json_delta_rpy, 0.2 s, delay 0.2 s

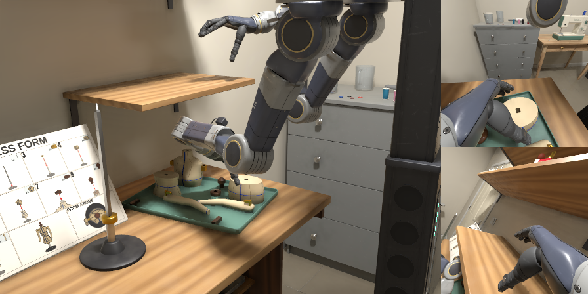R 484 -98 465, 38 55 -74, 57 49 66, 96, tips 15 -12 123, 21 106 124, 4 106 125, -13 107 122, -28 104 102. L 364 -40 83, -59 -7 -81, -10 100 -1, 96, tips 15 12 123, 21 -105 124, 4 -106 125, -12 -107 122, -28 -104 102. Base. Camera -227 1043 560, 51 -81 -30, -85 -52 -3

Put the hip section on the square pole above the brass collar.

{}
